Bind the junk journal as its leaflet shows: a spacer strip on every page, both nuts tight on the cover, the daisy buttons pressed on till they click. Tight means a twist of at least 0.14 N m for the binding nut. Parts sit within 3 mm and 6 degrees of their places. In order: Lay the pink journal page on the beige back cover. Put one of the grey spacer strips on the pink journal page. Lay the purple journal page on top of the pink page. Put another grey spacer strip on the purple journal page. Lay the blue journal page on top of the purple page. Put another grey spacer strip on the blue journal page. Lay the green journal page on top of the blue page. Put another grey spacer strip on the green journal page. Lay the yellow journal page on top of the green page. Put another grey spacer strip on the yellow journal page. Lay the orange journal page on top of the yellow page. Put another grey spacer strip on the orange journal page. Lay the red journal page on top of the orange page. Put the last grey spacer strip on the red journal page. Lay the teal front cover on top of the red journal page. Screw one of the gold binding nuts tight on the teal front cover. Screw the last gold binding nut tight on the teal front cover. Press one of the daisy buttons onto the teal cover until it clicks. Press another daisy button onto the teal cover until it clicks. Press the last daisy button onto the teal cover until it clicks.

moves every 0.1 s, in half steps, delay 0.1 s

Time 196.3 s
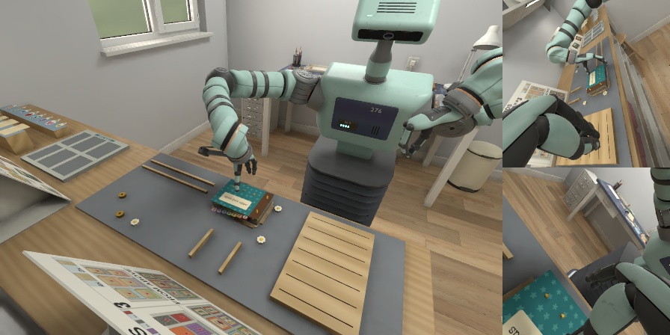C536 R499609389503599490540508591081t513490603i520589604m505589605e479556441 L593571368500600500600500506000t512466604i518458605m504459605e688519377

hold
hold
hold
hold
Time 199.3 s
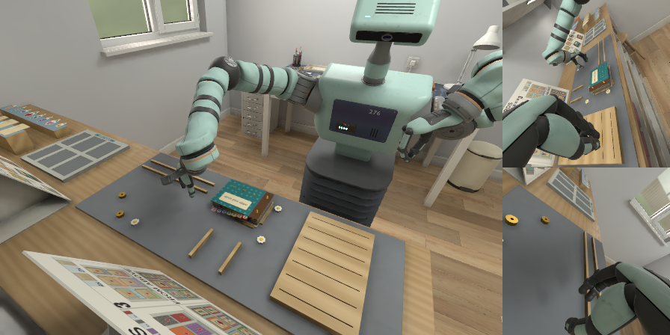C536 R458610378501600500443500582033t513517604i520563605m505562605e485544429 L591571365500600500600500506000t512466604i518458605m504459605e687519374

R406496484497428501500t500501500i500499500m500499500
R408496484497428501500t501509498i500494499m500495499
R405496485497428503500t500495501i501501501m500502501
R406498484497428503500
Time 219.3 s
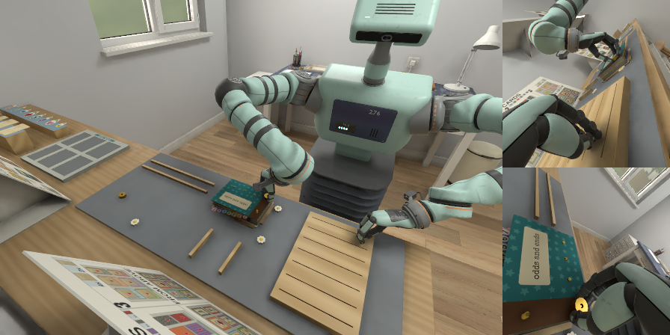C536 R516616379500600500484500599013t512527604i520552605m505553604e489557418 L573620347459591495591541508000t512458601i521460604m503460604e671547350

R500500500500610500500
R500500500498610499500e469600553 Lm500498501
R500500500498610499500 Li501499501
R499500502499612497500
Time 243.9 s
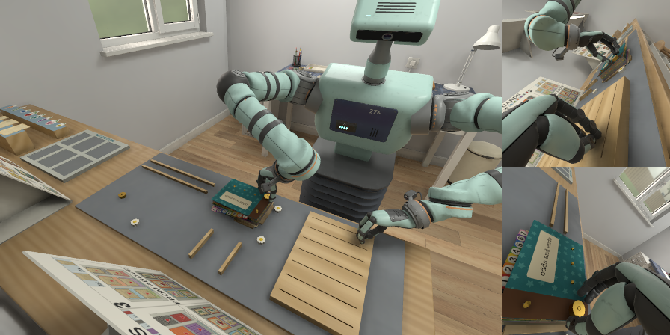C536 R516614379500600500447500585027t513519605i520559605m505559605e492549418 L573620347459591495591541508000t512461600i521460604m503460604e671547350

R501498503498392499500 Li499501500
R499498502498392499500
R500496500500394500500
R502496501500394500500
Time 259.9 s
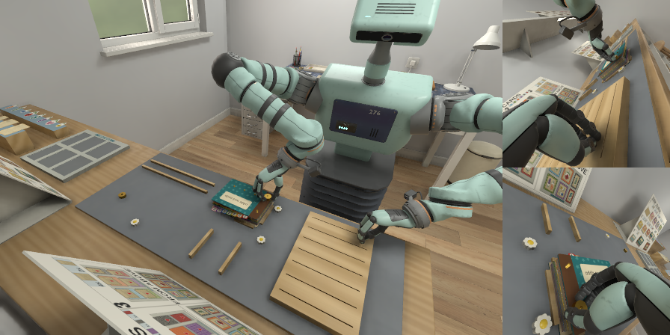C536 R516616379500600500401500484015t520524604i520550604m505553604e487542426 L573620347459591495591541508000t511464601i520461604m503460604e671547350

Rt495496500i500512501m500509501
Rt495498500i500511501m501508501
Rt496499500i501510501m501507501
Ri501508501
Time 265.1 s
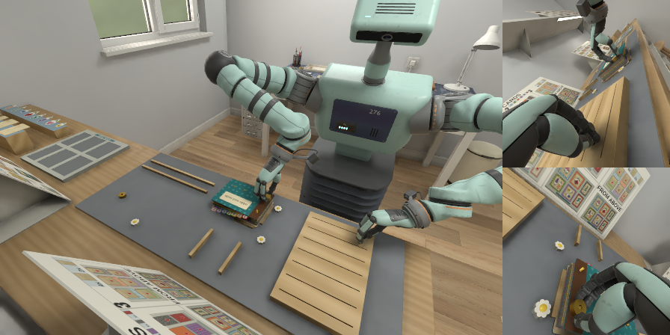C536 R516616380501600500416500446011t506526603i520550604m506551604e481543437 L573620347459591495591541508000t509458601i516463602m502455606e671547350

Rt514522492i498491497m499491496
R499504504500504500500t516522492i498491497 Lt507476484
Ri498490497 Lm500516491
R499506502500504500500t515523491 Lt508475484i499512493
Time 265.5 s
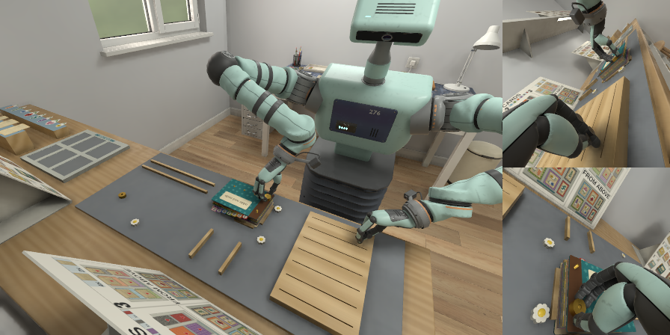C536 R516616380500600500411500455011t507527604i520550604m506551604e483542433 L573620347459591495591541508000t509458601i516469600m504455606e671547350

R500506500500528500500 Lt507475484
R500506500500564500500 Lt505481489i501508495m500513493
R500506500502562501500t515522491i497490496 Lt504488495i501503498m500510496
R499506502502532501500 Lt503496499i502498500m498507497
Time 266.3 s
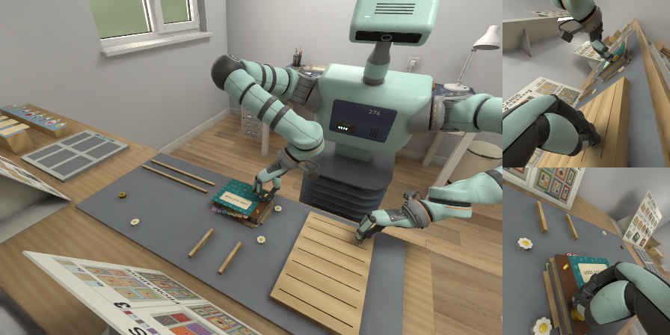C536 R515616379500600500401500489000t524542598i519545603m505549603e487543426 L572620347459591496591541508000t510459603i519464602m503455606e671547350

Rt492495502i500503501m500501500 Lt503492495i500505498m500507497
Rt492481506i501511503m501508502 Lt505479487i498513493m501512494
Rt491477507i501513503m501510503 Lt506474482i497515491m501514491
Rt491476506m501510502 Lt505478485
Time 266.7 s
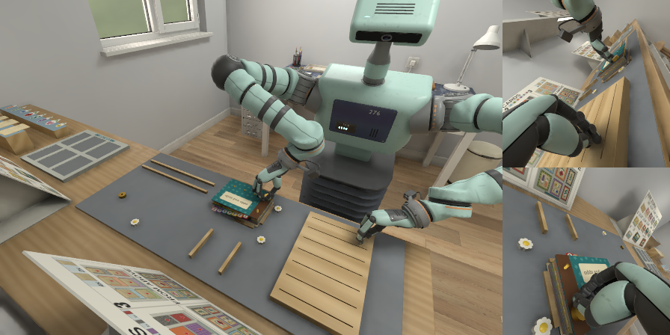C536 R516616379500600499401500489000t524541598i519549604m505552604e487543425 L572620347459591495591542508000t511453599i518466602m501458606e671547350

Rt489475505i501509501m500508501 Lt506483488i499514491m503512493
Rt488483501i501508501m500507501 Lt504485489
Rt496496500i500507501
Rt499503500i500507501 Lt505485490
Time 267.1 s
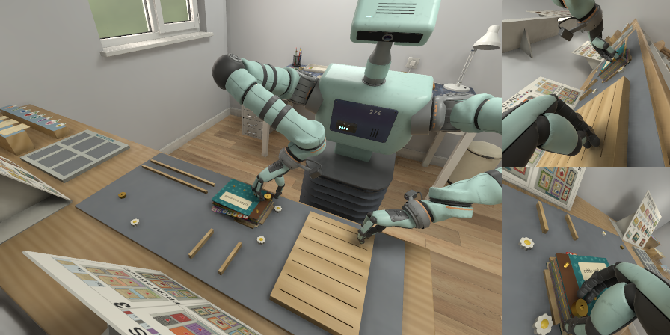C536 R516616380500600500401499489031t511514605i520557605m505560604e488543425 L573620347459591496591541508000t511450597i517468601m503458604e671547350

Rt502506500m500504502 Lt504491496i500509494m502509496
R497504503501502498500i500507501 Lt502497500i501504496m501506497
R498500506m500503502 Lt501504505i502499499m501504499
R498496506 Lt500511507i504494501m501501500
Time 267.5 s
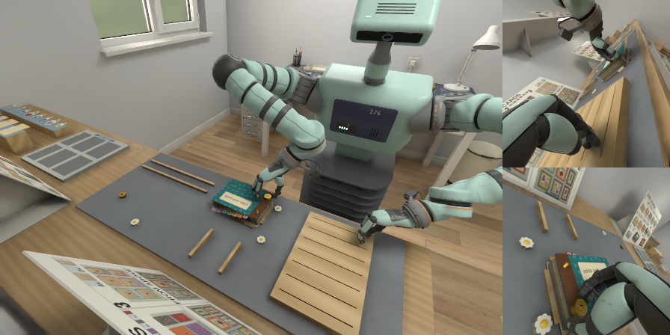C536 R516616380500600500401500489029t512519605i520560605m505560605e488543425 L573620347459591496591541508000t510451598i516468600m502459604e671547350

R499492504 Lt500514506i504493501m501500501
R500492504501482498500i500497500m500501501
R501494503500444500500i500496500m500498499 Lt498513504i502495501m500499501
R501496503498418499500i500496500m500497499 Lt498510503i501497501
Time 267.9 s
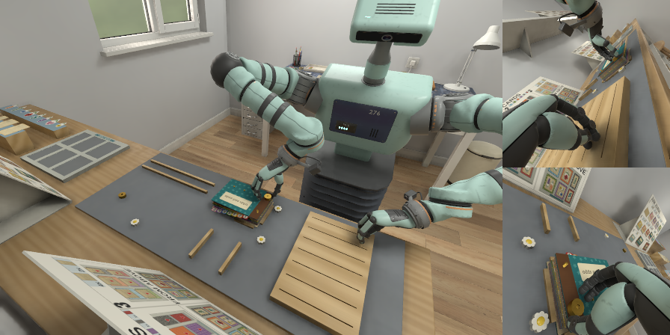C536 R516615380501600500403501478031t512520605i520563606m505563607e487542427 L573620347459591496591541508000t512453601i520463600m503460604e671547350

R499498502498412499500m500497499 Lt497509503i502497501
R499498502500410500500
R499498502500410500500i500499500
R499498502499410497500
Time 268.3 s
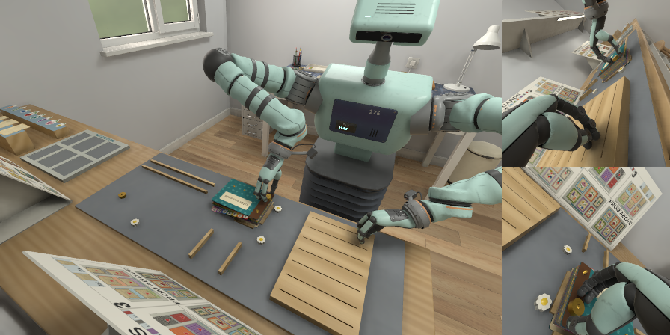C536 R516615380500600501438500422028t512520605i520560606m505560606e479542441 L573620347459591495591541508000t512453601i520461600m503459604e671547350

R499498502499410497500
R500500500498430499500
R500508500499466497500 Lm501500500
R500510500
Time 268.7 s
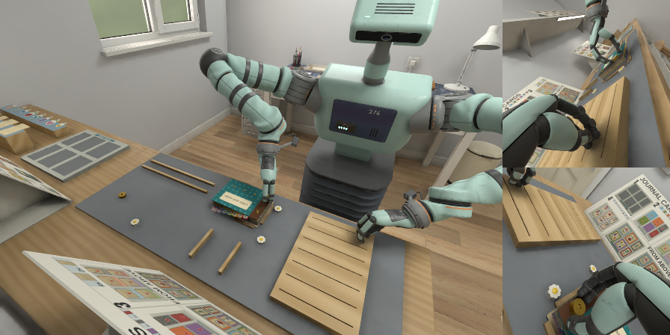C536 R516615380500600500490500401027t512520605i520559606m505559606e474544456 L573620347459591495591541508000t512454601i521461600m503460604e671547350

Lt496509503i501499501
hold
Li501499501
hold
Lm500500501
R498506499499502502500
Rt501500500i501501500
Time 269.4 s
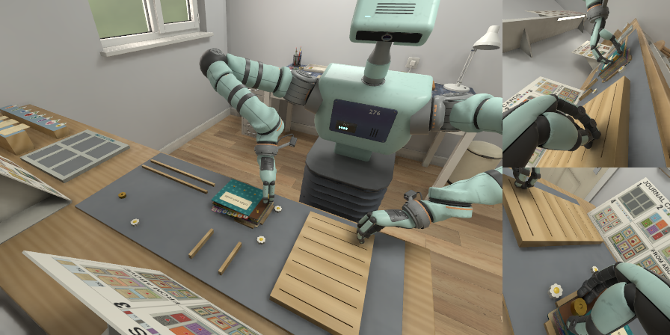C536 R516616380501600500491500400027t512519605i520559605m505559605e473545457 L573620347459591495591541508000t513454602i521461601m504459604e671547350

R498506499 Li502498500
hold
hold
Ri499499500 Li502499501
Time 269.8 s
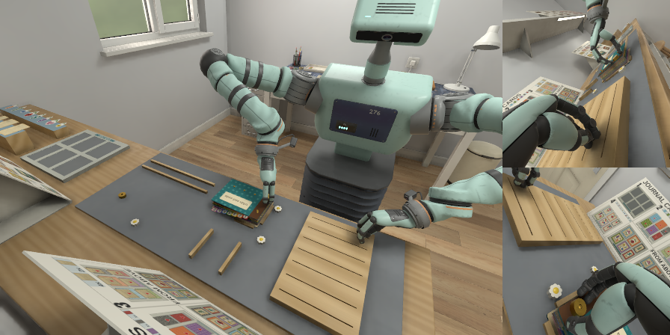C536 R516616380500600500491500400028t513519604i521560606m505559605e474545457 L573620347459591495591541508000t513455602i521460600m503459605e671547350

Rt500506500i499494500m500495500 Lt495509502
Rt500511500
Ri500494500 Lt495508502
Rt500507499i500493499m500495500 Lt495508503
Rt500507499i500496500m500499500
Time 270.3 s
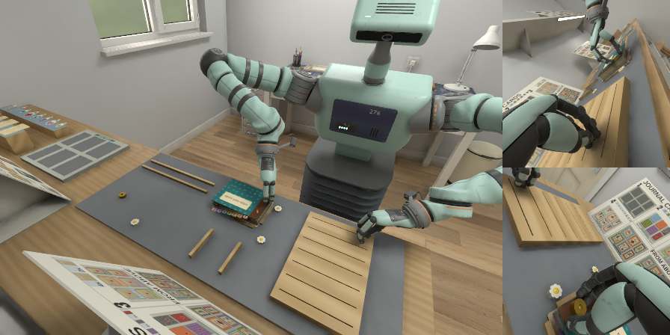C536 R516616380500600500491500400022t512520605i520555606m505555605e474545457 L573620347459591495591541508000t513455602i522460601m503459605e671547350

Rt501515496i499494498m500495498
R498508499t502525491i498490496m499490495 Lt495508502m499499500
Rt504531487i498487494m499487494
R497506501500530500500 Lt495508502
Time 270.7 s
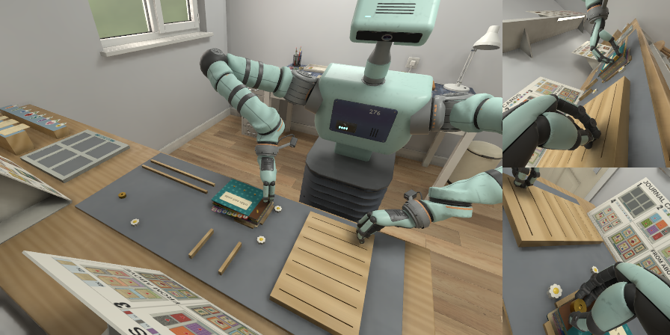C536 R516616380500600500491500400014t512526604i520551605m505553605e474545457 L573620347459591495591541508000t513455602i522460601m503459605e671547350

R498506499500578500500t503526489i498487495e515494437
R498506499500578500500t504525489m500487494
R500506500499540502500t507525489
R497504501
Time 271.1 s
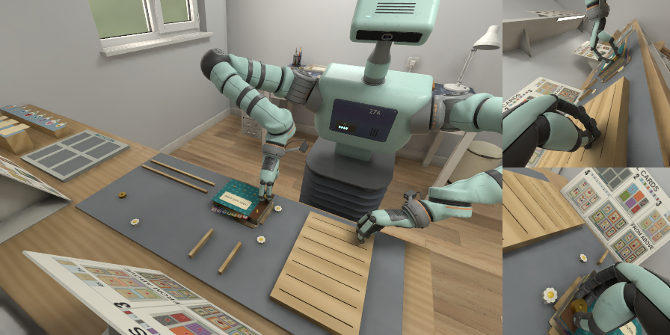C536 R516616380500600500454500411011t507528603i521550604m505553605e476544448 L573620347459591496591541508000t512456602i522460601m503459604e671547350

Rt511525489i496490496
Rt511524490
R497506501500522500500
R497506501500560500500t512523491m499488495 Li501500500
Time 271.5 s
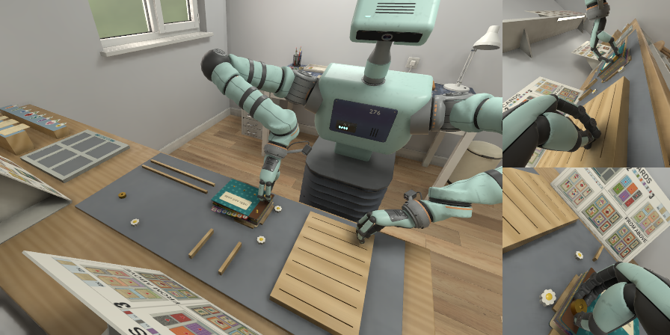C536 R516616380499600500450500413011t507528603i521550604m506553605e476544447 L573620347459591496591541508000t512456602i522460601m503459604e671547350

R499504502500566500500t513523491
R499504502500536500500t514523491i498489496
Rt515523491
hold
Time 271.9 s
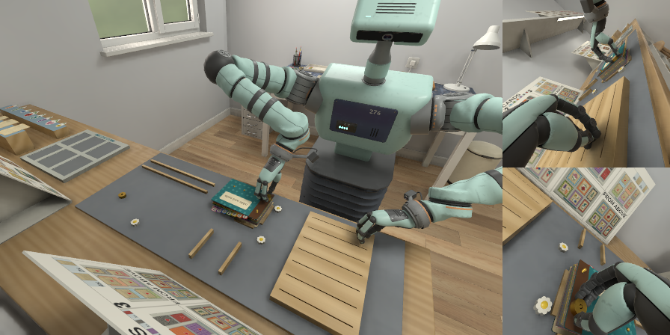C536 R516616380500600500424500435012t507527603i520551604m506552605e480543438 L573620347459591496591541508000t512456602i522460601m503459604e671547350

hold
R499506502500542500500t514522491m499489495
R499506502500574500500
R502506501500554500500t514522491m499490495 Li501500500
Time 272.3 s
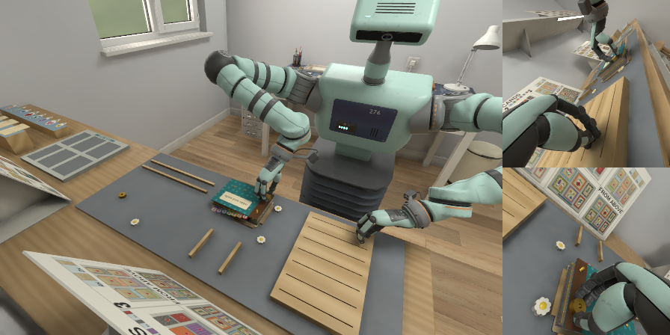C536 R516616380500600500417500445012t509527604i521551605m505552604e482542435 L573620347459591495591541508000t512456602i522460601m503459604e671547350

R501506503500522500500 Li501500500
Li500500499
Rt514523490 Li500500499
R499506504502510501500 Li500499500
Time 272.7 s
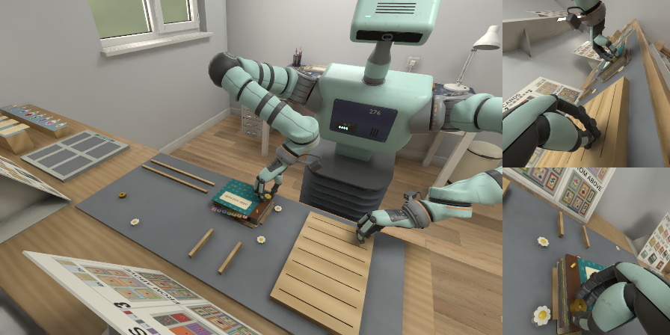C536 R516616380500600500406500465012t509527604i521551605m505552605e484542430 L573620347459591496591541508000t512456602i522460601m503459604e671547350

R499506502500542500500
R499506502500570500500t514524490i496488496m500489495
R499506502502552501500 Li500500501
R499506504502522501500
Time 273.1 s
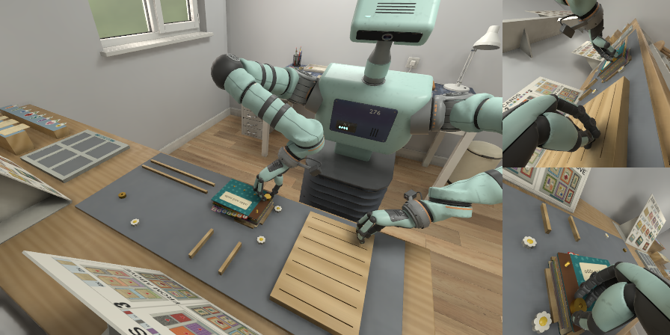C536 R516616380500600499401500484012t510527604i521551605m505552604e487543425 L573620347459591495591541508000t512456602i521460601m503459604e671547350

Rt498516493i498489495m500488494
Rt492504498i499494498m500493497 Lm500499502
R508502507t491502500i500496499
Rm499495498
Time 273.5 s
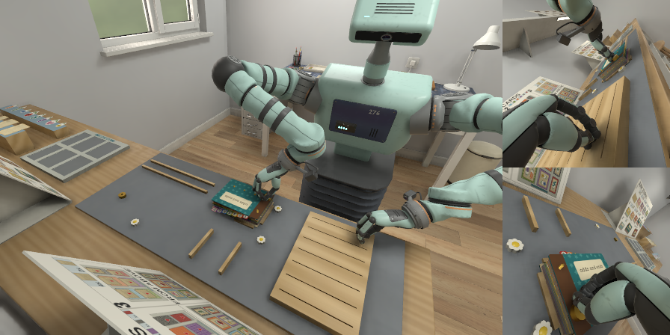C536 R515616380499600500400499500000t524544598i519546603m506549603e488543424 L572620347459591496591541508000t512456602i521460602m503460603e671547350

Rt491500500m499496498
Rt494498501i499497500
Rt493490504i500503501m500501500
Rt492480506i501510502m500507502
Rt491476507i501512502m501510502
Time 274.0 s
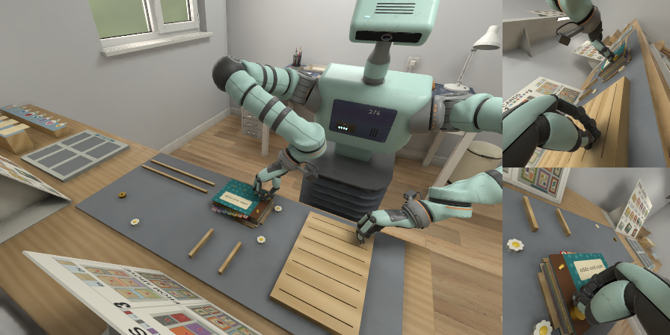C536 R515616379499600500400499500000t524543598i519547604m505550604e488543424 L573620347459591495591541508000t512456603i521460602m503460604e671547350

Rt490472507i501513502m501509502
Rt487469506i501511501m501508501 Lt496507502
Rt485466505i501508500
Rt488486500m500504501
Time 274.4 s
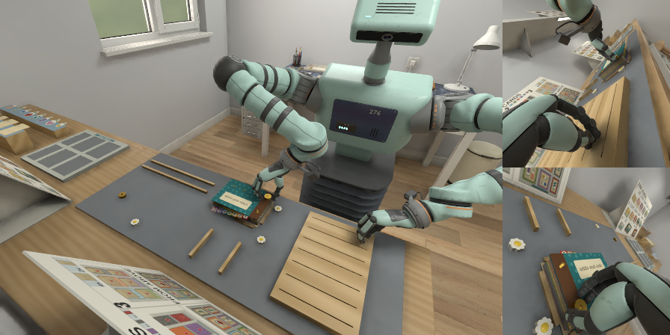C536 R516616380499600500400499500028t516519605i520559605m506559605e489543424 L573620347459591495591541508000t512456603i521460602m503459605e671547350

R499504504t497502500i500504501
R499500504t502509500
R500496506m499502501
R500492504t502505500i500502501
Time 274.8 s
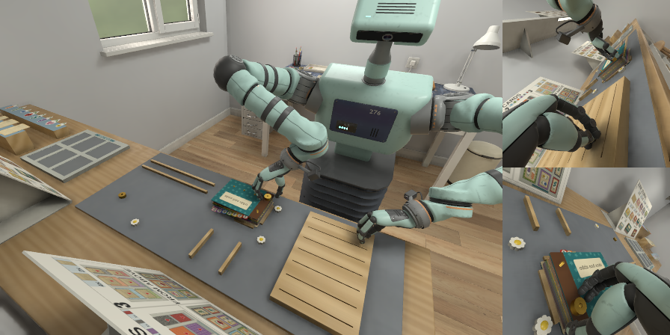C536 R517616380499600500400499500033t511516605i520562605m506561605e489543424 L573620347459591495591541508000t512456603i521460602m503460605e671547350

R501490503499480497500t501503500i499499501
R501492503499436497500i500497500m500498500
R501496503500404500500i500496499
R499498502500394500500m500498500
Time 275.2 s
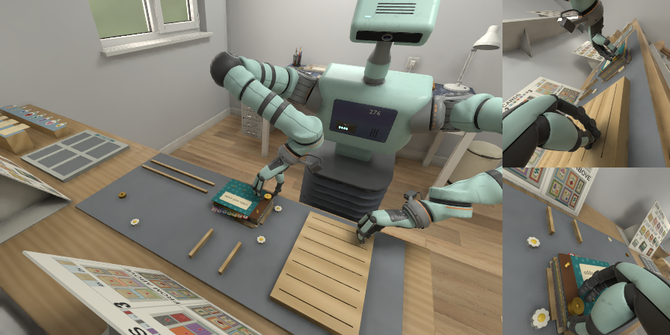C536 R517615380500600500405500469029t512519605i520561606m505561606e486541428 L573620347459591495591541508000t512456603i521460602m503460604e671547350

R499498502500392500500
R499498502499390497500m500499500
R499498502499390497500
R499498504501390498500
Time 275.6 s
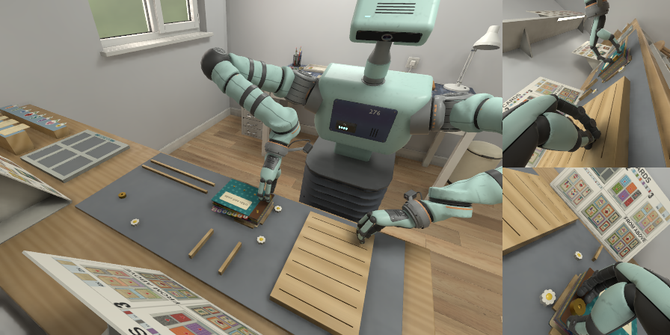C536 R517615381500600501459501409027t513520605i520559605m505560606e477543447 L573620347459591495591541508000t512456603i521460602m503460604e671547350

R499500502498412499500
R501506498497456497500
R500510500499488497500
hold
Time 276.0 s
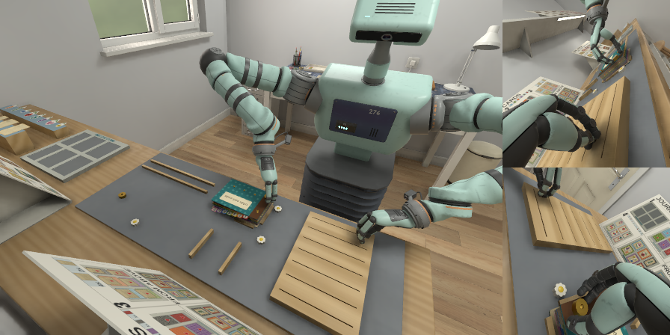C536 R517616381500600500509500400027t513519605i520559605m505559605e473545459 L573620347459591495591541508000t512457603i521460602m503460604e671547350

hold
hold
hold
R495504496t500499500
R492506493
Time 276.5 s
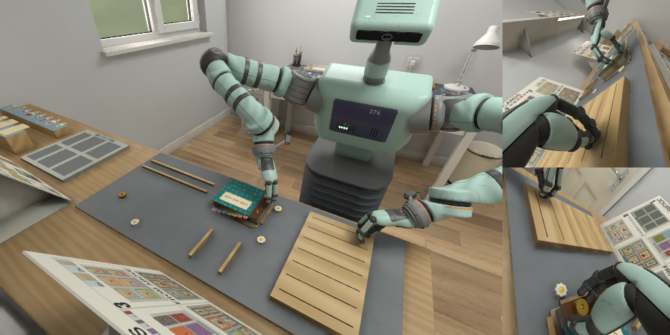C536 R517616381500600500509500400027t512520605i520559605m505559605e473545460 L573620347459591495591541508000t512456603i521460602m503460604e671547350

R494506493498502499500
Rm500502500 Li501500500
hold
Rt497504499
Ri500499500m500499500 Lm499499501
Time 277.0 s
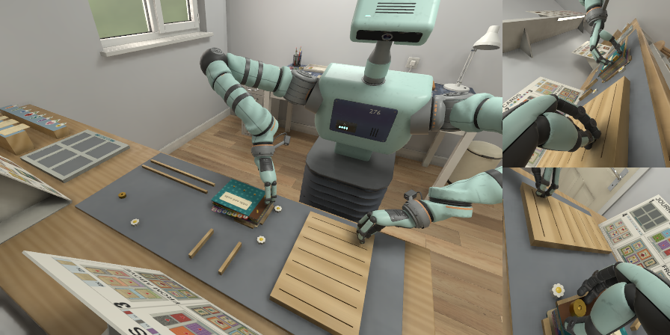C536 R516616380500600500509500400030t515517605i520559605m505560605e473545459 L573620347459591495591541508000t512456603i522460602m503460605e671547350

Rt498509500i500493500m500493500
Rt498510500
Rt499514497i499494498m500495498
Rt501527492i498490497m500490496
Rt502532488i498487496m499488495
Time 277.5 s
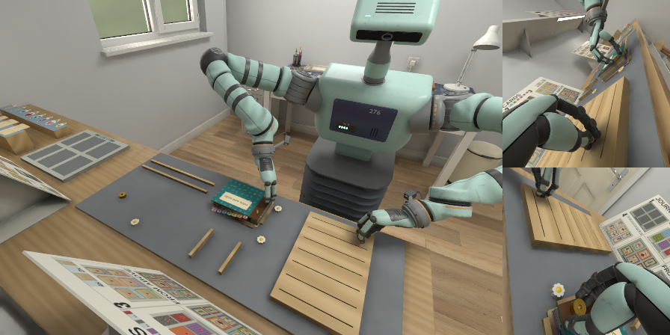C536 R516616380500600500509500400022t514519605i520553605m505554605e473545459 L573620347459591495591541508000t512457603i522460602m502460605e671547350

R498504499t502525490i498488496 Lm500498501
hold
R498504499500504500500t502525490i498488496m500490496 Li500500499
R498504499502540501500
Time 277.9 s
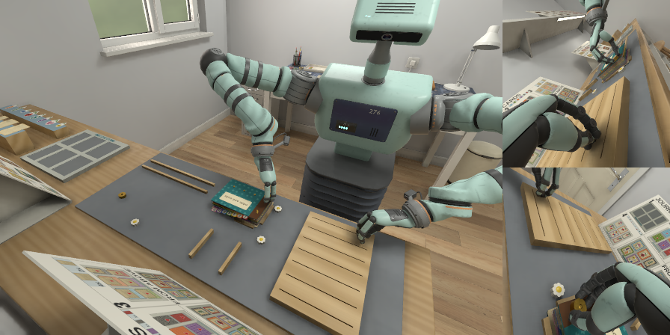C536 R516616380500600499509499400012t514526604i520551605m504551604e473545459 L573620347459591495591541508000t512457603i522460602m502460604e671547350

R498504499502584501500i498488495
R498504499498572499500
R498504499498532499500t507525490m500488495 Lm500499501
hold
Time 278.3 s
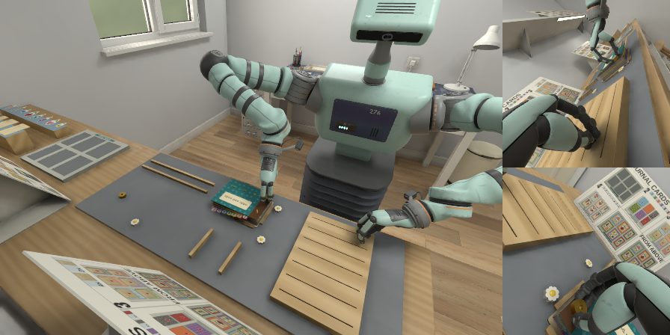C536 R516616380501600500469500405012t508526603i520550604m505552604e474546453 L573620347459591495591541508000t512457603i521460601m502459604e671547350

Rt511525489i498489496m500488494
R497504501500504500500
R497504501500530500500
R497504501502566501500
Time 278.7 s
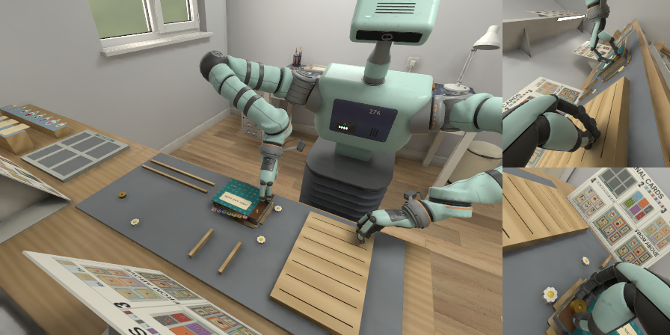C536 R516616380501600499466500406012t509526604i520551604m506552604e474546452 L573620347459591495591541508000t512457603i521460601m503460604e671547350

R499504502500560500500t511525489
R500504500500528500500
R499504502
Rt513524489
